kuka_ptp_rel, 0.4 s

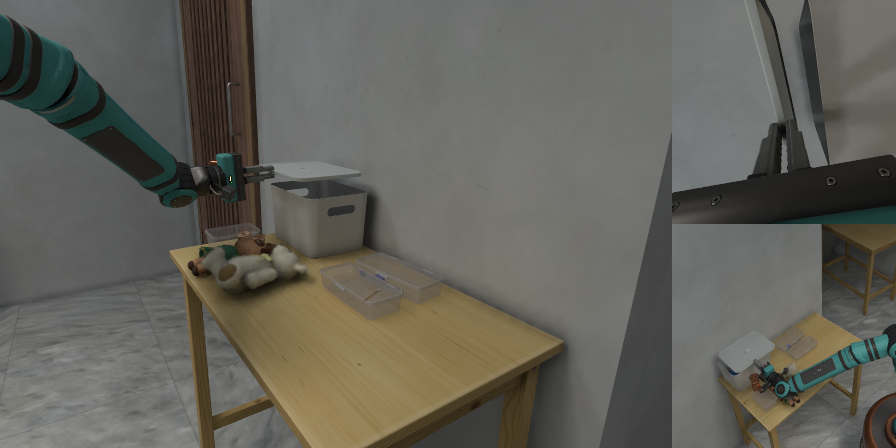R joints 9 12 111 -118 60 42, 822 -293 208, 52 -86 5, 2 -5 -100, 8. Base. Camera -204 -440 370, 96 -2 -28, -2 -100 1

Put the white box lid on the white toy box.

PTP_REL {A1 0.64, A2 0.84, A3 -1.05, A4 1.52, A5 -2.05, A6 -0.82}
GRIP(0.2)
